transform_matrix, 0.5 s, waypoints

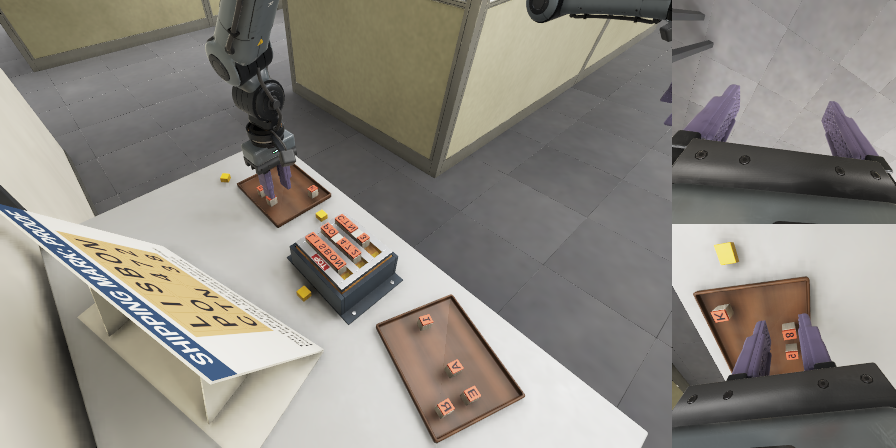R -133 -512 80, 0 0 -100, -29 -96 0, 34. L 531 -57 217, 0 0 -100, 0 100 0, 94. Camera 257 -915 561, -34 57 -74, 87 50 -2
right matrix: 0.957 -0.291 -0.001 -0.133 -0.291 -0.957 0.004 -0.512 -0.002 -0.004 -1.000 0.080; gripper: 0.034
left matrix: -1.000 0.000 0.000 0.531 0.000 1.000 -0.001 -0.057 0.000 -0.001 -1.000 0.217; gripper: 0.094

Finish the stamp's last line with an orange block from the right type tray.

right matrix: 0.958 -0.286 0.000 -0.161 -0.286 -0.958 0.003 -0.506 0.000 -0.003 -1.000 0.050
left matrix: -1.000 0.000 0.000 0.532 0.000 1.000 0.000 -0.058 0.000 0.000 -1.000 0.217
